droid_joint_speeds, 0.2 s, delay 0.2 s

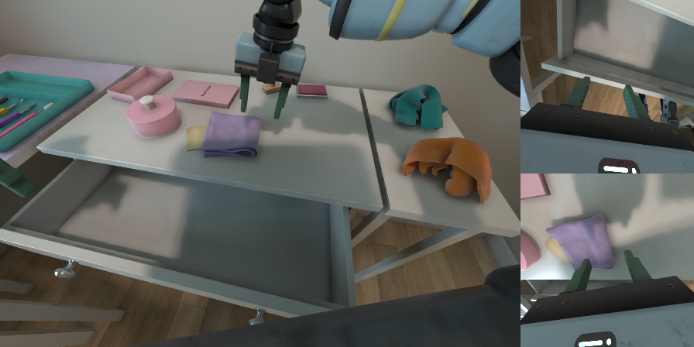R joints 144 21 -95 80 109 -86 74, 584 -61 914, 4 15 -99, -25 -96 -15, 60. L joints 130 66 -71 114 -78 113 -146, 448 348 912, -5 2 -100, -29 -96 -1, 60. Torso joints 253. Base. Head -8 52. Camera 234 -10 1146, 61 -9 -79, -14 -99 0

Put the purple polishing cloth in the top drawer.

[-0.09, -0.06, -0.05, -0.02, -0.07, 0.10, 0.02, 0.45, 0.26, -0.42, -0.38, -0.57, -0.07, -0.19, -0.08, 0.45, -0.003, 0.000, 0.000, 0.00, 0.00, 0.00]
